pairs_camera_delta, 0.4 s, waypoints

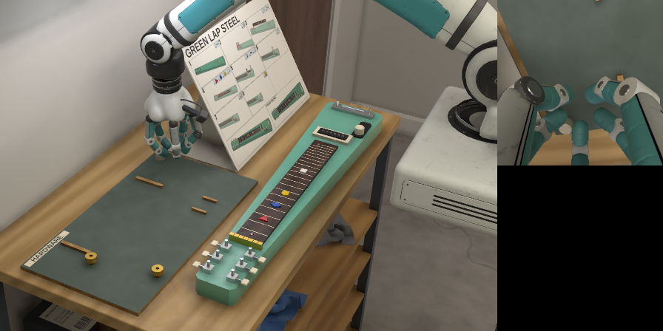R -160 -39 1698, 4 81 58, -99 -4 11, 29, tips 0 -22 146, 21 -7 146, 13 18 146, -13 18 146, -21 -7 146. Base. Camera 976, 4 -84 -54

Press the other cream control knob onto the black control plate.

position x=-40 y=-21 z=+70 rotation rx=+0.0 ry=-0.3 rz=+0.4 grip=-1 thumb thumb_x=+0 thumb_y=+0 thumb_z=+0 index index_x=+0 index_y=+0 index_z=+0 middle middle_x=+0 middle_y=-1 middle_z=+0 ring ring_x=+0 ring_y=+0 ring_z=+0 little little_x=+0 little_y=+0 little_z=+0 | base forward=+0 left=+0 turn_left=+0.0
